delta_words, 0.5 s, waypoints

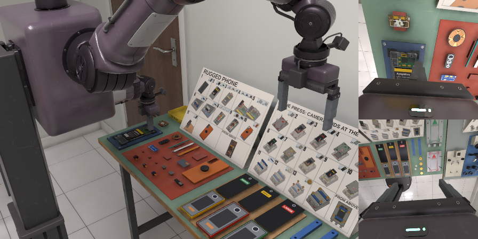R 254 385 722, 0 100 0, 57 0 -82, 110. L -174 793 1438, 0 100 0, 57 0 -82, 0. Base. Camera 838, -3 47 88, 100 6 0

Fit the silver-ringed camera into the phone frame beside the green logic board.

R down 1 near 1 L left 7 near 190 cw 1 open 22 B500500500
